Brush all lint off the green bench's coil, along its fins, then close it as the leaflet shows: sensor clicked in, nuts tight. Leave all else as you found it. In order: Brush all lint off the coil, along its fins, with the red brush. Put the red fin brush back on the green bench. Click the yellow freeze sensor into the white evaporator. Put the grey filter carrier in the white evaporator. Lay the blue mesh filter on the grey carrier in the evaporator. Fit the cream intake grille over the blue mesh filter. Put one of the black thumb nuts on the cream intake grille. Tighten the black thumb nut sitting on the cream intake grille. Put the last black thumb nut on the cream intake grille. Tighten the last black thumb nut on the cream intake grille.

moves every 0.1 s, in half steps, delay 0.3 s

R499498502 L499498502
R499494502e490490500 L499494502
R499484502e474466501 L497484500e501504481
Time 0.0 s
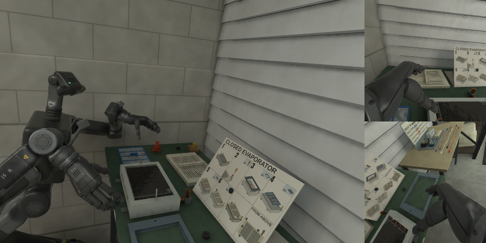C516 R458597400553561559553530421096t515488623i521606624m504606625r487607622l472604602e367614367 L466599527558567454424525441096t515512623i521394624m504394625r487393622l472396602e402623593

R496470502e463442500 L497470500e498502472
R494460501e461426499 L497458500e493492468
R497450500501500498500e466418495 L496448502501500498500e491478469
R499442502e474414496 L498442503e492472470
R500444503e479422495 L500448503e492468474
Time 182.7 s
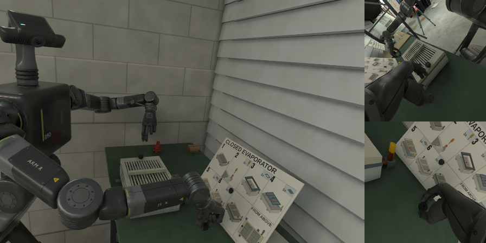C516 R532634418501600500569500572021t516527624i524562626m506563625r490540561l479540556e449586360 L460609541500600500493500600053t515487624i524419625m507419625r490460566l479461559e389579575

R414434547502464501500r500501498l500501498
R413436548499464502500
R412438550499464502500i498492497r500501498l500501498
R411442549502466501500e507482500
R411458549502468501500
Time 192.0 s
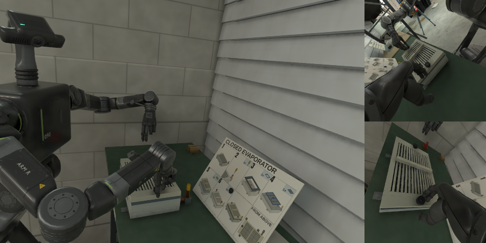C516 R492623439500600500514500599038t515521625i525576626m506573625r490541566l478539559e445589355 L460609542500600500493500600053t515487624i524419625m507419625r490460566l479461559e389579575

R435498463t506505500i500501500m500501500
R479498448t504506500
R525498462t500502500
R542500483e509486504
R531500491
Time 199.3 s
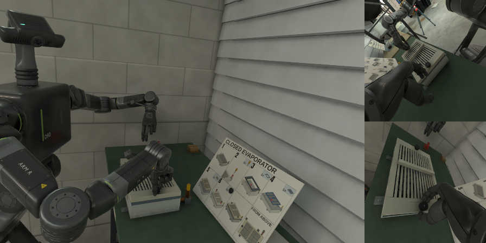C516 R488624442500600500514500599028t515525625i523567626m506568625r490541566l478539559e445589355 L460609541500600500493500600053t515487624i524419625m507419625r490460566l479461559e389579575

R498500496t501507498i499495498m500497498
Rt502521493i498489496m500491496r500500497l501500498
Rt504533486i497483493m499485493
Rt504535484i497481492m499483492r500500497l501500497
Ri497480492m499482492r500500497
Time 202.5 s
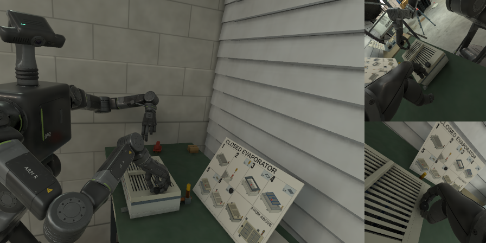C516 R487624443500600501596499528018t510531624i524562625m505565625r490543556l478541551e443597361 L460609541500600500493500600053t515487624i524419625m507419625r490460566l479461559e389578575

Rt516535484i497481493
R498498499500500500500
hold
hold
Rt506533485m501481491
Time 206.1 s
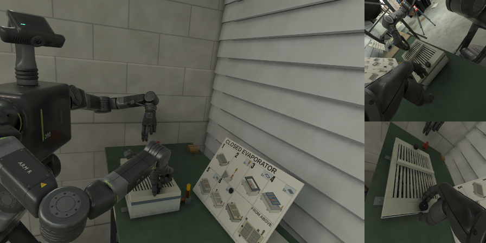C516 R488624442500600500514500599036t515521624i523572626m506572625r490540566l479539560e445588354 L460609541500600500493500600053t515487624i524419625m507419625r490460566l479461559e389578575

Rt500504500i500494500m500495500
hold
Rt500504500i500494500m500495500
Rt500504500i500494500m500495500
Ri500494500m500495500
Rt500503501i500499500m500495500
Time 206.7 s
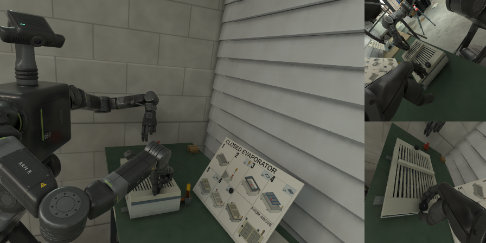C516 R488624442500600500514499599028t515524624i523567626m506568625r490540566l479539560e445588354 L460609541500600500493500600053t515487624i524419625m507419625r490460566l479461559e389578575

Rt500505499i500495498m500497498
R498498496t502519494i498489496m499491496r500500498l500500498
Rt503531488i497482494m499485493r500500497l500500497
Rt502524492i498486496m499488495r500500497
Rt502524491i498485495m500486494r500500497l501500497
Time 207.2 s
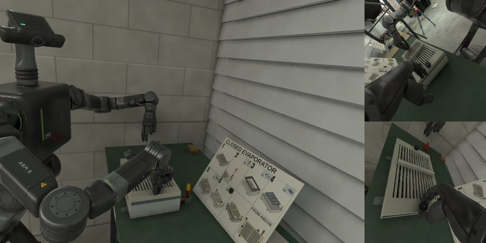C516 R488624442500600500514499599022t515527625i524564626m507565626r490540566l479539560e445588354 L460609541500600500493500600053t515487624i524419625m507419625r490460566l479461559e389578575

Rt502528489i498483494m500485493r500500497
Rm500484493r500500497l501501498
Rt503529488m499484493r500500497l500500498
R497496498500510500500t503531487i496483493m498483492l500500498
R497498498500528500500t503533486i495481493m498482492r500501497l500500498
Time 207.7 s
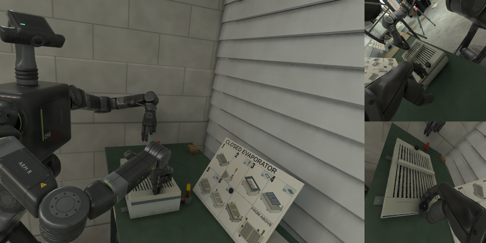C516 R488624442500600501514499599019t516529624i525562626m507564625r490540561l479539555e445588354 L460609541500600500493500600053t515487624i524419625m507419625r490460566l479461559e389578575

R498498496500546500500l500501498
R500496497500556500500
R502498497500554500500t507533486i497482493m500481491r499501499l500501499
R504498495500544500500
R502496494500536500500t511533486r500501499l500501499
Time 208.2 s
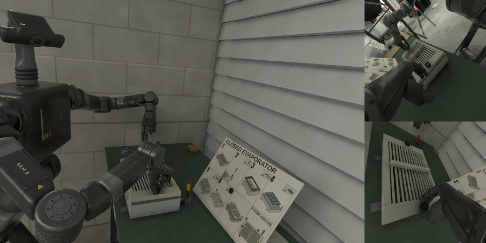C516 R487624443500600500540500592018t511530624i524561626m505565626r490541557l479540552e443589352 L460609541500600500493500600053t515487624i524419625m507419625r490460566l479461559e389578575

R502496494498534499500
R502498494498534499500t514533486m500480491r500502499l500501499
R502498494498534499500
R503496492500536500500t517533485
R503496492500536500500
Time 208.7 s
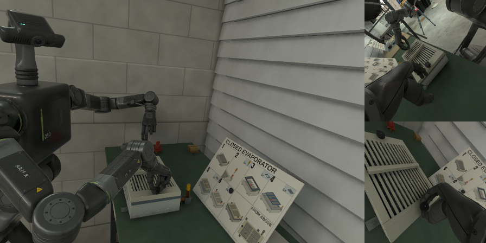C516 R487624443500600501567499574017t507531623i524560625m505565625r490542556l478541551e442592352 L460609541500600500493500600053t515487624i524419625m507419625r490460566l479461559e389578575

R503496492500528500500t519533485m500479490e506500512
R503496492498518499500
Rt521533485i496484493
R503496492497504500500
hold
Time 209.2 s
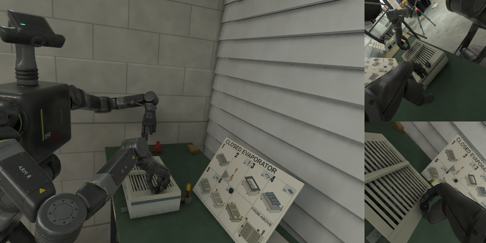C516 R487624443500600501582499557016t506531623i525559625m504565626r490543556l478542551e442593354 L460609541500600500493500600053t515487624i524419625m507419625r490460566l479461559e389579575

Rt522534484i496483493
R500498497500500500500
hold
hold
hold
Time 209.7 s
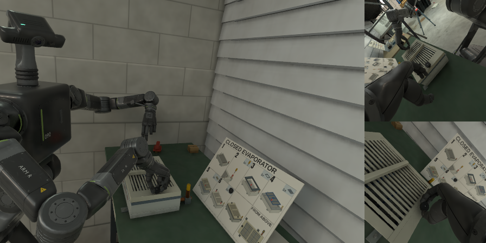C516 R487624443500600501582499557017t508530623i525559625m504565626r490543556l478542551e443593355 L460609541500600500493500600053t515487624i524419625m507419625r490460566l479461559e389579575

R498498499500500500500t521534484i495482492
hold
hold
hold
Rt519534485i498483493m501480490
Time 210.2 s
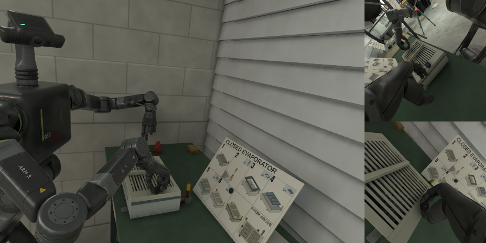C516 R487624443500600501580499559017t509530623i523560625m504565626r490543556l478542551e443593354 L460609541500600500493500600053t515487624i524419625m507419625r490460566l479461559e389579575

Rt511517495i499492497m501490496
Rt500499500i499500500m500500501
Ri499501500m500501500
Rt501499500i499502500m499501500
Rt502499500i499503500m500502499
Rt501497500i499503500m500503500
Rt504492500i500511499m501509499r500499502l500499501
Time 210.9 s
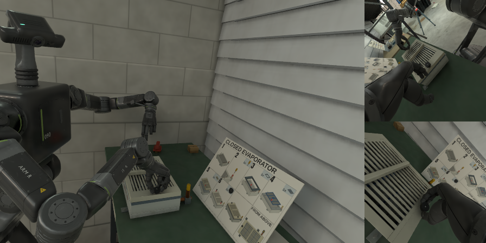C516 R487624443500600501581499559022t507527623i523561625m504567626r490543556l478542551e443593355 L460609541500600500493500600053t515487624i524419625m507419625r490460566l479461559e389579575

Rt505488500i500518499m501513499r500498506l501498505
Rt505485501i500522500m502516500r500498504l500499504
Rt503484501i500518500m502517500r500497504l501499506
Ri501509500m501510500r500498504
Rt501494500i501503500m501504500l501499504
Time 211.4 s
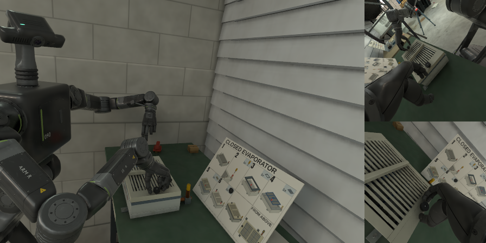C516 R487624443500600501581499558050t513516624i523580625m505580625r490541560l478540554e443593355 L460609541500600500493500600053t515487624i524419625m507419625r490460566l479461559e389579575

Rt501498500l500500502
Rr500501502
Rl500500501
hold
R499484494500504500500
R501460491498506499500
R503436472
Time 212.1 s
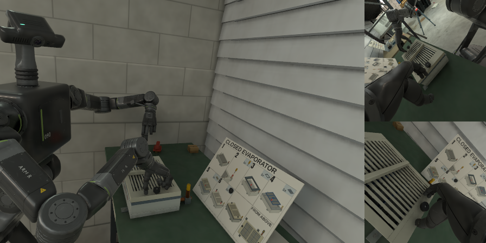C516 R487624443500600501581499558070t515504625i524589625m507590625r490540565l478539560e443593355 L460609541500600500493500600053t515487624i524419625m507419625r490460566l479461559e389579575

R500422448499502502500
R500420428
R498422420
R497438426
R498452442
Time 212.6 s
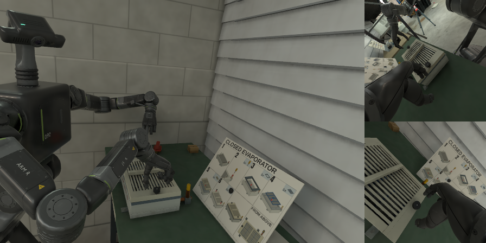C516 R488611436500600500583500556070t515504625i524589625m507590625r490540566l479539560e443586349 L460609541500600500493500600053t515487624i524419625m507419625r490460566l479461559e389579575

R499472464500500500500
R499486484
hold
hold
hold
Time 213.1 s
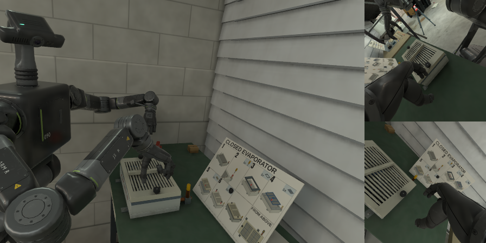C516 R488599422500600500583500556070t515504625i524589625m507590625r490540566l479539560e440580340 L460609541500600500493500600053t515487624i524419625m507419625r490460566l479461559e389579575

hold
hold
R500500497
hold
hold
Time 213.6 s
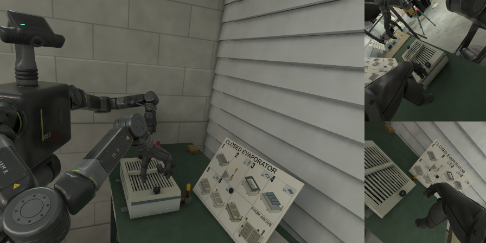C516 R488599422500600500583500556070t515504625i524589625m507590625r490540566l479539560e440580340 L460609541500600500493500600053t515487624i524419625m507419625r490460566l479461559e389579575

hold
hold
hold
hold
hold
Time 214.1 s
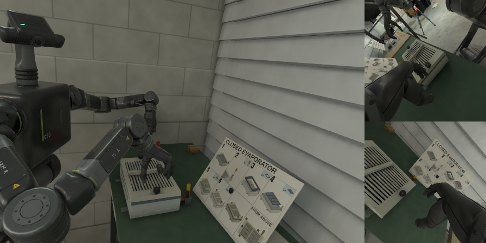C516 R488599422500600500583500556070t515504625i524589625m507590625r490540566l479539560e440580340 L460609541500600500493500600053t515487624i524419625m507419625r490460566l479461559e389579575

done
